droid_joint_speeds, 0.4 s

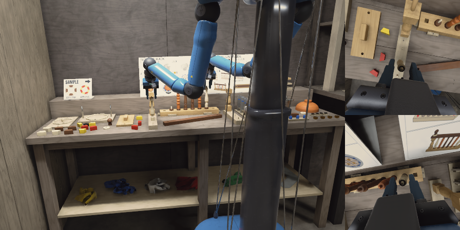R joints -33 33 74 -13 -86 31, 630 81 198, 42 0 -91, 1 -100 0, 32. L joints 47 6 113 18 -101 -40, 422 483 185, 41 0 -91, 1 -100 1, 38. Torso joints 823. Base. Camera -1047 484 478, 96 -8 -27, -9 -100 -3

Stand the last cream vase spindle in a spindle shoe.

[0.20, -0.04, 0.46, 0.16, -0.56, -0.23, 0.66, 0.00, -0.07, -0.12, -0.01, 0.21, -0.07, 1.00, 0.000, 0.000, 0.000, 0.000]
